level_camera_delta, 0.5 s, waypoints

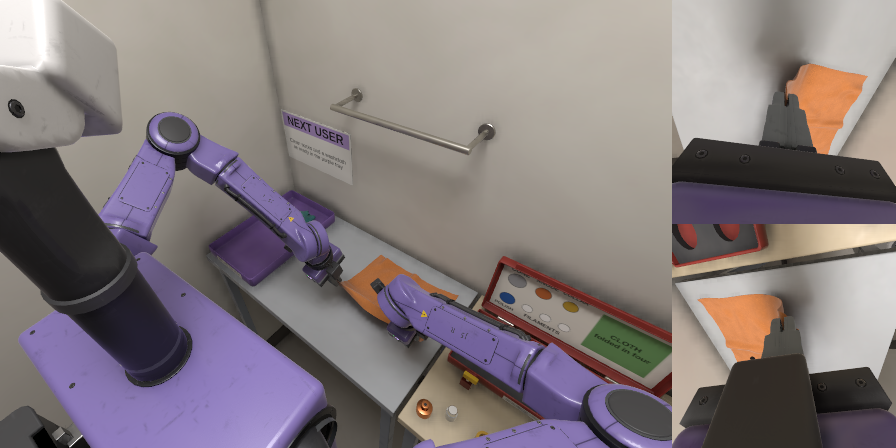R 129 733 415, 21 95 23, -63 31 -71, 3. L -54 734 579, 20 95 23, 64 -31 70, 3. Base. Camera 1638, -5 68 73, 100 7 0

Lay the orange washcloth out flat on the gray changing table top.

R455579449475500522502 L455578450475500523502 B500500500
